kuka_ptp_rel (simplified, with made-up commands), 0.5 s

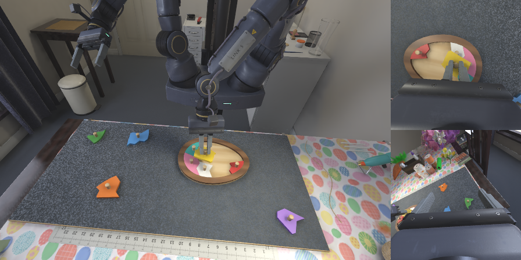R joints 47 -19 -24 132 67 45 77, 290 -459 294, 85 -9 -52, -25 -94 -25, 110. L joints -32 52 5 102 -62 39 93, 468 -29 95, 35 5 -94, 15 -99 0, 13. Torso joints 500. Base. Camera 870 -42 593, -71 -4 -71, -8 100 3

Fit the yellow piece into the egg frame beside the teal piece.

R: PTP_REL {A1 0.01, A2 -0.04, A3 0.03, A4 -0.02, A5 -0.05, A6 0.00, A7 0.07}
L: PTP_REL {A1 -9.97, A2 1.58, A3 -4.69, A4 3.69, A5 7.81, A6 5.00, A7 28.14}
L: GRIP(0.0)
